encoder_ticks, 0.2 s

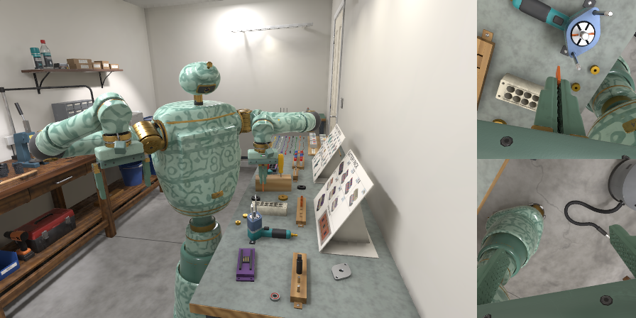R joints 152 85 -121 120 162 -141 91, 328 -413 325, 0 0 -100, 0 -100 0, 110. L joints 97 31 -86 125 131 -113 -89, 344 86 212, 0 -1 -100, -65 -76 1, 2. Torso joints 373. Base. Camera 1080 -610 613, -75 59 -29, 63 78 -4
3780,3012,668,3408,3893,442,3086,110,3148,2400,1071,3472,3535,759,1037,2,373,0,0,2048

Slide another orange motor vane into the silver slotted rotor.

3780,3012,668,3408,3892,443,3086,110,3118,2334,1077,3437,3512,750,971,0,373,0,0,2048
